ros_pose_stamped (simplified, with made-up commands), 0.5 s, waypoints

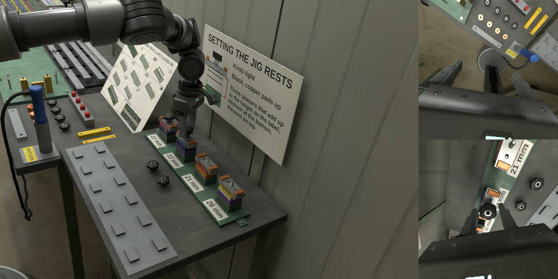R 614 -421 114, 0 0 -100, -97 -22 0, 45. L 352 160 349, 0 0 -100, 0 -100 0, 110. Base. Camera -126 -1008 683, 70 48 -53, 61 -79 10
right_pose: {position: {x: 0.6137, y: -0.4206, z: 0.1140}, orientation: {x: -0.782, y: 0.623, z: -0.001, w: 0.002}}
right_gripper: {position: 0.0447}
left_pose: {position: {x: 0.3522, y: 0.1602, z: 0.3491}, orientation: {x: 1.000, y: 0.000, z: 0.000, w: 0.000}}
left_gripper: {position: 0.1100}
base: {forward: 0.0000, left: 0.0000, turn_left: 0.000}

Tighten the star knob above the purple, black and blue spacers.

right_pose: {position: {x: 0.6139, y: -0.4213, z: 0.1139}, orientation: {x: -0.638, y: 0.770, z: -0.002, w: 0.002}}
right_gripper: {position: 0.0240}
left_pose: {position: {x: 0.3523, y: 0.1600, z: 0.3490}, orientation: {x: 1.000, y: 0.000, z: 0.000, w: 0.000}}
